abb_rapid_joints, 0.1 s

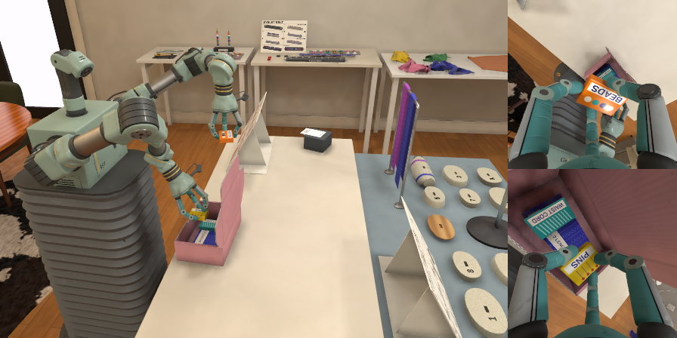R joints 121 5 -131 133 -141 73 -4, 442 -46 155, 53 -2 -85, 40 -88 27, 34, tips 0 -33 146, 10 6 141, -26 16 146. L joints 121 34 -101 94 -103 118 7, 485 176 350, 0 0 -100, 98 -22 0, 45, tips 0 32 147, 18 -15 144, -31 -19 147. Torso joints 343. Base. Camera 851 -1123 942, -18 86 -48, 98 19 -2
T_ROB_R: MoveAbsJ [121.4,5.5,-131.1,132.7,-141.0,73.2,-3.9], vmax, fine, tool0;
T_ROB_R: g_MoveTo 34.0;
T_ROB_R: Set_thumb [0.0,-32.7,146.2];
T_ROB_R: Set_index [10.2,5.8,141.4];
T_ROB_R: Set_middle [-26.2,15.7,146.4];
T_ROB_L: MoveAbsJ [121.3,34.1,-100.6,94.3,-103.4,117.6,6.7], vmax, fine, tool0;
T_ROB_L: g_MoveTo 45.2;
T_ROB_L: Set_thumb [0.0,32.3,146.7];
T_ROB_L: Set_index [18.3,-14.6,144.1];
T_ROB_L: Set_middle [-30.7,-19.1,146.5];
Set_torso [342.7];
Set_base [0.0,0.0,0.0];

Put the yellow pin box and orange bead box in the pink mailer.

T_ROB_R: MoveAbsJ [112.9,4.1,-136.6,131.3,-152.6,76.2,0.9], vmax, fine, tool0;
T_ROB_R: g_MoveTo 18.7;
T_ROB_R: Set_thumb [0.0,-22.7,143.2];
T_ROB_R: Set_index [10.2,6.2,141.0];
T_ROB_R: Set_middle [-17.9,2.6,141.9];
T_ROB_L: MoveAbsJ [121.4,34.1,-100.5,94.3,-103.4,117.6,6.7], vmax, fine, tool0;
T_ROB_L: g_MoveTo 29.8;
T_ROB_L: Set_thumb [0.0,21.2,143.5];
T_ROB_L: Set_index [17.7,-14.7,144.0];
T_ROB_L: Set_middle [-19.8,-5.1,141.6];
Set_base [0.1,0.0,0.0];
